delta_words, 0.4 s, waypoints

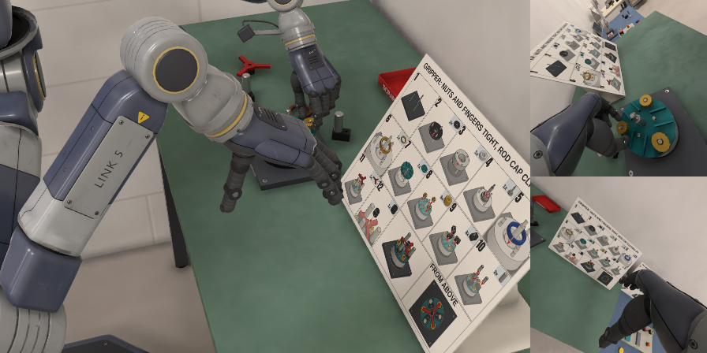R 3 538 619, 0 100 0, 96 0 28, 96, tips 15 -12 123, 21 106 124, 4 106 125, -13 107 122, -28 104 102. L 69 782 1119, 0 100 0, -50 0 87, 17, tips 15 -24 124, 15 -70 126, 7 -43 72, -10 -40 65, -22 -39 58. Base. Camera 865, -1 64 77, 100 2 0

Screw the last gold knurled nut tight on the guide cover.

R right 0t500500500 L near 1 ccw 3 close 3t501497500i500505499m499500502r500500500l501500502
